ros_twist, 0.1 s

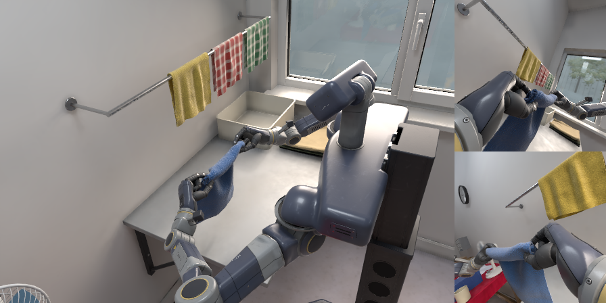R 439 -123 1081, 17 96 -24, 85 -2 53, 2, tips 15 36 123, 16 60 125, 7 45 63, -10 43 56, -22 42 51. L 442 78 1080, -17 -98 -13, -76 22 -61, 3, tips 16 -34 124, 16 -59 125, 7 -45 62, -10 -43 56, -22 -41 51. Base. Camera -112 825 1808, 44 -70 -56, -87 -49 -7

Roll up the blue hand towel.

right_twist: {linear: {x: -0.007, y: -0.006, z: -0.001}, angular: {x: 0.00, y: -0.61, z: 0.31}}
right_gripper: {position: 0.000}
right_thumb: {thumb_x: 0.000, thumb_y: 0.000, thumb_z: 0.000}
right_index: {index_x: 0.000, index_y: 0.000, index_z: 0.000}
right_middle: {middle_x: 0.000, middle_y: 0.000, middle_z: 0.000}
right_ring: {ring_x: 0.000, ring_y: 0.000, ring_z: 0.000}
right_little: {little_x: 0.000, little_y: 0.000, little_z: 0.000}
left_twist: {linear: {x: 0.001, y: 0.011, z: -0.001}, angular: {x: 0.00, y: -0.62, z: 0.01}}
left_gripper: {position: 0.000}
left_thumb: {thumb_x: 0.000, thumb_y: 0.000, thumb_z: 0.000}
left_index: {index_x: 0.000, index_y: 0.000, index_z: 0.000}
left_middle: {middle_x: 0.000, middle_y: 0.000, middle_z: 0.000}
left_ring: {ring_x: 0.000, ring_y: 0.000, ring_z: 0.000}
left_little: {little_x: 0.000, little_y: 0.000, little_z: 0.000}
cmd_vel: {linear: {x: 0.000, y: 0.000}, angular: {z: 0.00}}
